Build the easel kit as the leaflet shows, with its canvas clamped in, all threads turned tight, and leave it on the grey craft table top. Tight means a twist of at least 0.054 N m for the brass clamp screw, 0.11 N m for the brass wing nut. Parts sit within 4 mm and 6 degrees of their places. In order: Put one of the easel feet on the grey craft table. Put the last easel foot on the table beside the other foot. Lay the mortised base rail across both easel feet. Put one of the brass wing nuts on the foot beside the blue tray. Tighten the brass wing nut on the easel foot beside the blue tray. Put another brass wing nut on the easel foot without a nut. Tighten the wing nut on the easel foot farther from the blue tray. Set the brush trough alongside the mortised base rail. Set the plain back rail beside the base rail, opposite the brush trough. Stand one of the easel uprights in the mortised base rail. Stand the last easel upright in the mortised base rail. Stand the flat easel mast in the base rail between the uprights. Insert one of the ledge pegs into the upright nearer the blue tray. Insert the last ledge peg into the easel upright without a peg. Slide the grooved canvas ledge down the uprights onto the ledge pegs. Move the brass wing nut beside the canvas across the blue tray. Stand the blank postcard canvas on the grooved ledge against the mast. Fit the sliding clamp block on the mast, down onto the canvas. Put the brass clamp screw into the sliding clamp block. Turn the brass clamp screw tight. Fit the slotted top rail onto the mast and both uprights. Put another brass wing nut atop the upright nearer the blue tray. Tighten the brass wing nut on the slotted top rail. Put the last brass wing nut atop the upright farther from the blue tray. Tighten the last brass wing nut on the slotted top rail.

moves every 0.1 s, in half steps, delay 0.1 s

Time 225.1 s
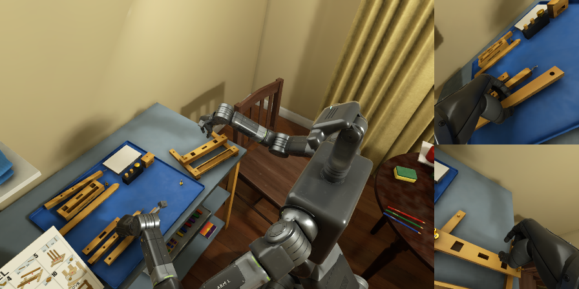C546 R502756517500600500445500583013t515528624i515566625m506544575r490540566l479539560e586742489 L435772395500600500583500445018t515471624i523438625m506438625r490459557l478459552e489721310

L500442610498488501500r500499499
L499450609498488501500
L501464585500490500500
L503474557500494500500
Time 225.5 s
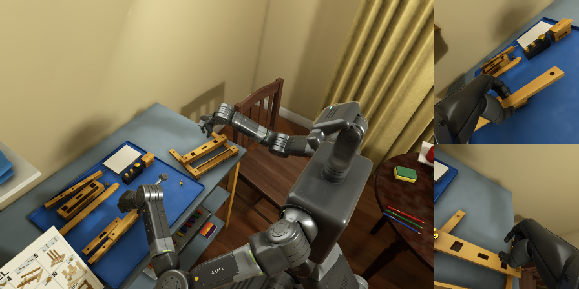C546 R502756517500600500445500583013t515528624i515566625m506544575r490540566l479539560e586742489 L435761415500600500587500451018t515471624i523438625m506438625r490458556l478458551e483723330

L503486528
hold
hold
hold
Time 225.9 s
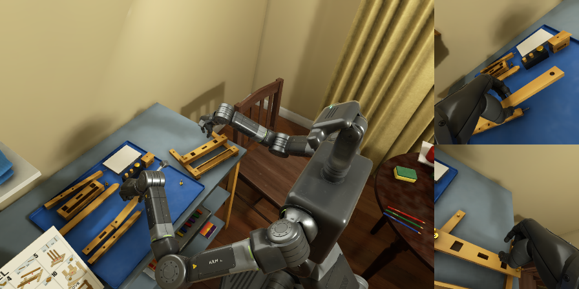C546 R502756517500600500445500583013t515528624i515566625m506544575r490540566l479539560e586742489 L435757423500600500589500454018t515471624i523438625m506438625r490457556l478458551e482723338

hold
hold
L502498499
hold
Lt502471489l500500499
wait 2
